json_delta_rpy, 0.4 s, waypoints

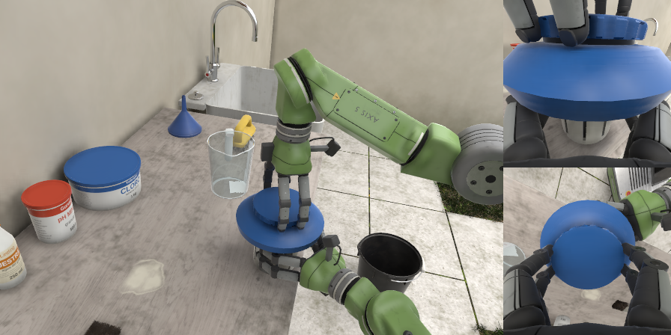R 559 193 153, 0 0 -100, -94 34 0, 97, tips 19 -55 147, 18 58 147, -18 60 147, -18 -59 147. L 551 196 67, 98 17 -6, 17 -99 0, 86, tips 18 51 146, 18 -50 146, -18 -50 147, -18 51 146. Camera 99 567 608, 71 -45 -54, -51 -86 6

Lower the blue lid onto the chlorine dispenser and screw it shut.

{"right": {"position": {"x": -2.7, "y": 1.0, "z": -2.3}, "rotation": {"roll": -0.1, "pitch": 0.2, "yaw": -42.9}, "grip": 0.65, "thumb": {"thumb_x": -1.0, "thumb_y": 45.0, "thumb_z": -7.1}, "index": {"index_x": 3.0, "index_y": -64.0, "index_z": -15.0}, "middle": {"middle_x": 3.0, "middle_y": -67.0, "middle_z": -15.0}, "ring": {"ring_x": 3.0, "ring_y": 67.0, "ring_z": -16.0}}, "left": {"position": {"x": 0.2, "y": 0.0, "z": 0.0}, "rotation": {"roll": 0.0, "pitch": 0.0, "yaw": 0.2}, "grip": 0.56, "thumb": {"thumb_x": 0.0, "thumb_y": -44.9, "thumb_z": -10.1}, "index": {"index_x": 0.0, "index_y": 63.9, "index_z": -23.5}, "middle": {"middle_x": 0.0, "middle_y": 62.9, "middle_z": -22.5}, "ring": {"ring_x": 0.0, "ring_y": -63.1, "ring_z": -22.0}}}
